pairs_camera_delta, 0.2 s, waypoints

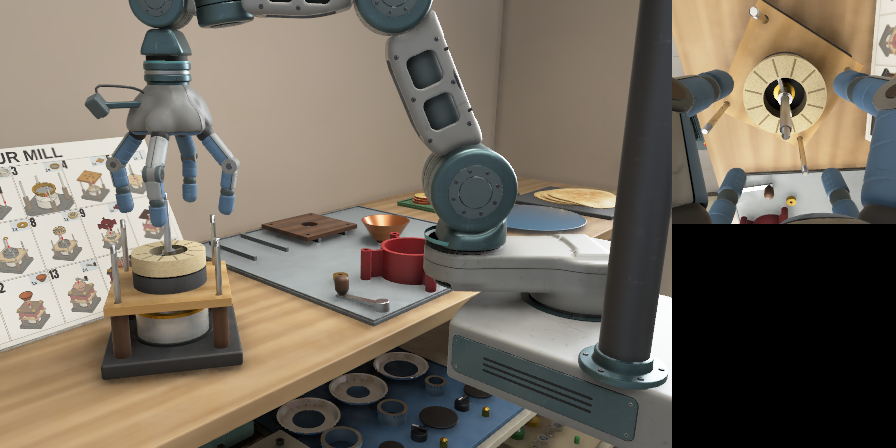R -221 -30 840, -1 97 26, 5 -25 97, 119, tips 0 -69 157, 69 0 158, 0 69 157, -69 0 157. Base. Camera 397, 0 -97 -26

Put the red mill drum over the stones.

position x=+38 y=-22 z=+24 rotation rx=+0.1 ry=+2.9 rz=+0.2 grip=+13 thumb thumb_x=+0 thumb_y=-6 thumb_z=+0 index index_x=+7 index_y=+0 index_z=+0 middle middle_x=+0 middle_y=+7 middle_z=+0 ring ring_x=-7 ring_y=+0 ring_z=+0 | base forward=+0 left=+0 turn_left=+0.0
